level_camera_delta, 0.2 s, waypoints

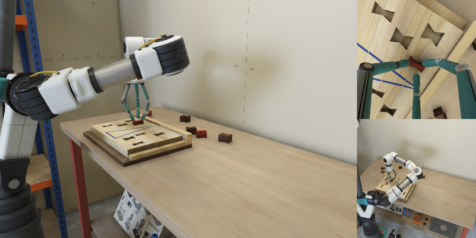R -181 287 1117, 0 100 0, 82 0 57, 30, tips 0 -22 199, 18 11 199, -18 10 199. Base. Camera 1215, -1 26 97, 100 2 0

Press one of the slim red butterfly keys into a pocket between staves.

R499487528500505500520t500491500i508504500m491505500 B500500500
